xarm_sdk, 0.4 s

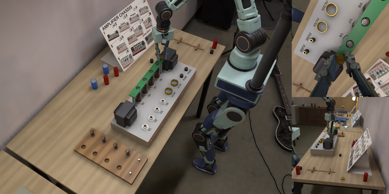R 412 160 1022, -1 0 -100, 66 75 -1, 24. Base. Camera -79 1118 2040, 32 -52 -79, -85 -52 0
arm.set_servo_cartesian([412.3, 160.0, 1022.3, -179.6, -0.2, 138.5])
arm.set_gripper_position(147)
base.move(0.0, 0.0, 0.0)

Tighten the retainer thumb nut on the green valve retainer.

arm.set_servo_cartesian([412.7, 157.9, 1024.3, -179.9, 0.7, 88.3])
arm.set_gripper_position(84)
base.move(0.0, 0.1, 0.0)
